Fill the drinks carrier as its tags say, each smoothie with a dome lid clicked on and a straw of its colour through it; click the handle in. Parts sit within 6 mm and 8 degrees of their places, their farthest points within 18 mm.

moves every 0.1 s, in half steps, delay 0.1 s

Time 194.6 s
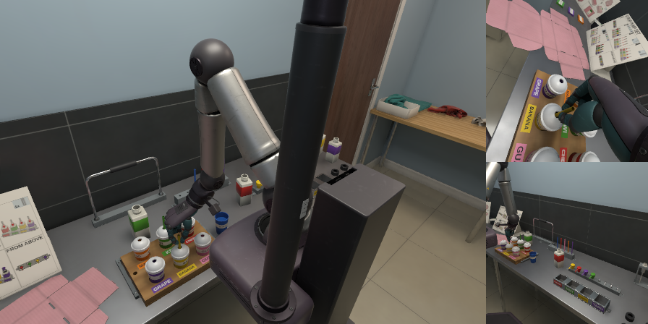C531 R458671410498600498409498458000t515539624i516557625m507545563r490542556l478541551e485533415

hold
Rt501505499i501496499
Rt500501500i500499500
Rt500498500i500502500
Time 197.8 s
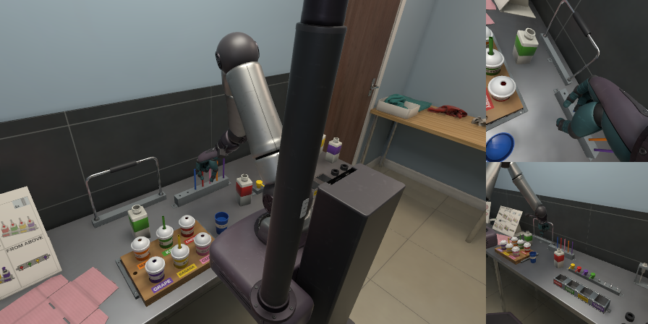C531 R474654482499600499406499533011t515528625i516566625m506543574r490540566l478539560e498532426

R532496638501550498500
R532496638501550498500
R532498638503548500500
R532502636503546500500
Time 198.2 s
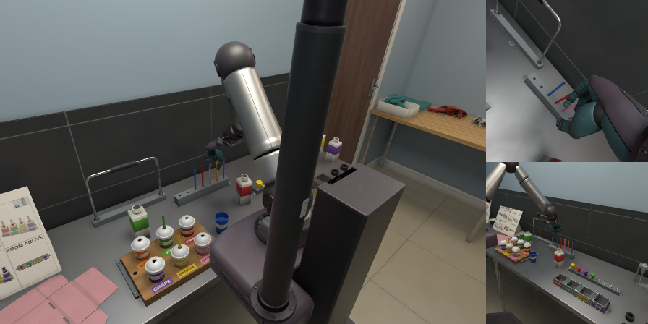C531 R479654504500600499418500558011t515528625i516566625m506543574r490540566l478539560e496539433

R531506633503540500500
R529512623503532500500
R525520608501520498500
R519528583500512500500
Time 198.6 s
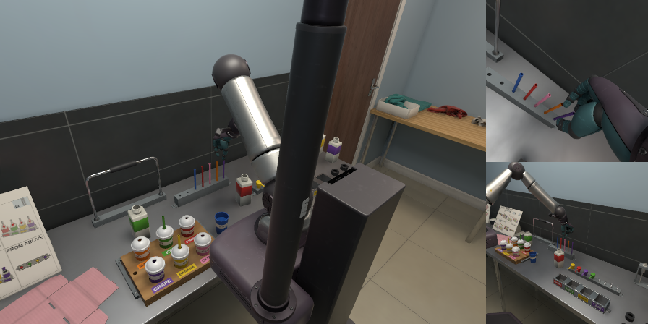C531 R484655526500600500433500574011t515528625i516566625m506543574r490540566l478539560e495549442

R513532555
R508528532502502501500
R503518512
hold
